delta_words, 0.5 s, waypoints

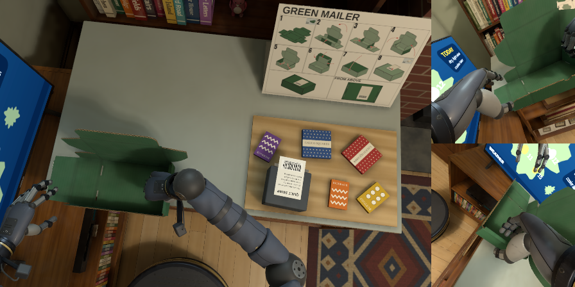R -142 974 86, 12 99 0, -99 12 7, 37, tips 15 21 124, 22 73 125, 4 73 126, -12 73 122, -28 75 109. L -441 926 41, 28 93 24, -6 27 -96, 73, tips 21 -25 124, 21 -104 125, 5 -122 120, -12 -107 122, -28 -103 103. Base. Camera 1214, 0 97 24, 100 0 0

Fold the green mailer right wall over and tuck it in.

R right 17 up 24 away 3 cw 5 tipleft 3 close 1t500500500i500500500m500500500r500500500l500501500 L right 0 open 1t500500500i500500500m500500500 B500500500
